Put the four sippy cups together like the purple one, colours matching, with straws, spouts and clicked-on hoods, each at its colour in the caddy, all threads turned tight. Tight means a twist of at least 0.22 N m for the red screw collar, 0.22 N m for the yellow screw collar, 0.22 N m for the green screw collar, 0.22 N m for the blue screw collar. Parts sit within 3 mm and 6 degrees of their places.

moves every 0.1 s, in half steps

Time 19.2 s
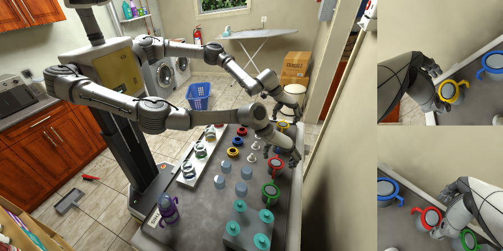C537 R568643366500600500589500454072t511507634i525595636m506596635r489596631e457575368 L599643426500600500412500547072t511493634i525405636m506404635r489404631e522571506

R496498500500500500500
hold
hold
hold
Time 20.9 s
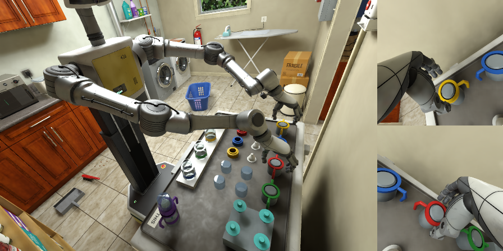C537 R567650366500600500589500454067t512509634i525592636m506592635r489593631e456579370 L599643426500600500412500547072t511493634i525405636m506404635r489404631e522570506

R493502500t502510500i500490500m500490500r500490500
R493498500t502509500i500495500m500495500r500495500
Rt500503500i500496500m500495500r500495500
Rt500500499i500498500m500499500r500495500
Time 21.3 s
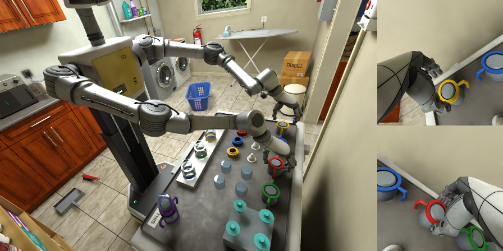C537 R567651366500600500589500454054t513515634i525586636m506585636r489584631e456579370 L599643426500600500412500547072t511493634i525405636m506404635r489404631e522570506

Rt500505499i500495499m500498499
R493492500t500511499i500494499
R493472500t500511499
R492446502t501512499i499492499m500496500r500498500
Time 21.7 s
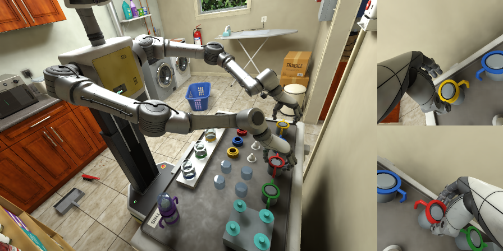C537 R567647366500600500589500454053t513516634i525585635m506585635r489581631e456578369 L599643426500600500412500547072t511493634i525405636m506404635r489404631e522570506

R489420507t500511499e501458465
R482410517502498501500t500511499r500498500e499450460
R467428545502484501500t500511498
R453456572502468501500t500512498
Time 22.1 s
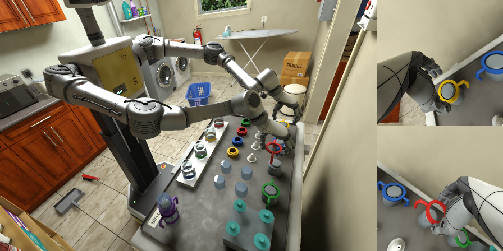C537 R563632373501600500592499460052t513516634i525585635m506584635r489578631e454570357 L599643426500600500412500547072t511493634i525405636m506404635r489404631e522570506

R444476586499454502500t500511499
R441484591499444502500t500511499
R440488592501436503500t500511499e484488469
R443488592503434502500t500511499e489484476
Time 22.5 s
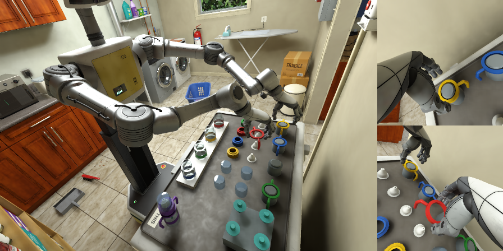C537 R552628392501600499600499500052t513516634i525585635m506584635r489578631e448568348 L599643426500600500412500547072t511493634i525405636m506404635r489404631e522570506

R443486592503436502500t500511499e495480485
R443486592502438501500t500511499e501478494
R443486592502436501500t500512499
R444486590501436503500t500512499
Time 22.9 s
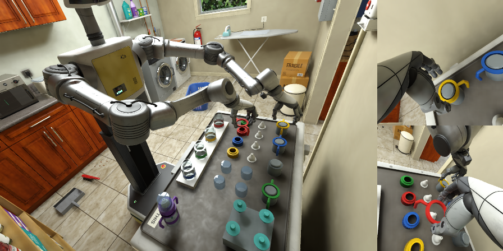C537 R541625411501600499590500544052t513516634i525585635m506584635r489578631e448563345 L599643426500600500412500547072t511493634i525405636m506404635r489404631e522570506

R443486592501436503500t500511499
R444486594502436501500t500511498
R443490592502436501500t500511498
R443492592502436501500t500511498
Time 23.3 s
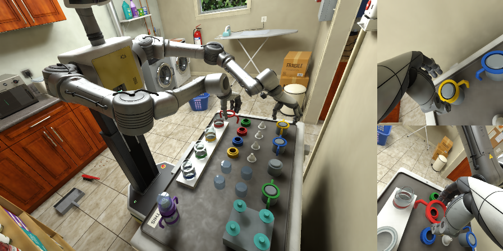C537 R530623430501600499561500579052t513516634i525585635m506584635r489578631e451558349 L599643426500600500412500547072t511493634i525405636m506404635r489404631e522570506

R444494594502436501500t500511499
R446496591502438501500t500511499
R454496575502446501500t500511499
R465496556502458501500t500511499
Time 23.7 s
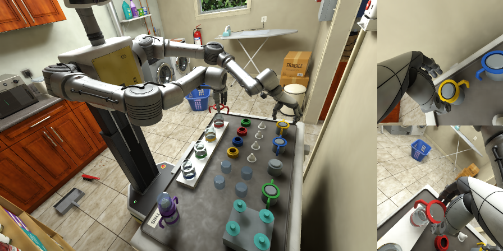C537 R520623447501600500524500597052t513516634i525585635m506584635r489578631e456558357 L599643426500600500412500547072t511493634i525405636m506404635r489404631e522570506

R479498530502476501500t500511499
Rt500511499
Rt500511499
Rt500511499
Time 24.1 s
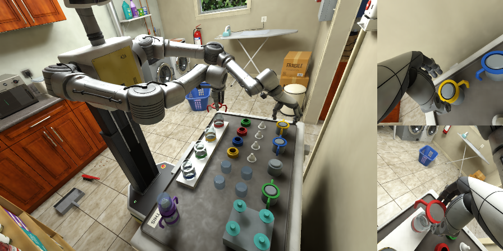C537 R519623449500600501517499599052t513516634i525585635m506584635r489578631e457559360 L599643426500600500412500547072t511493634i525405636m506404635r489404631e522570506

Rt500511499
Rt500512499
R499498502t500512499
R502500501t500511499
Rt500511499
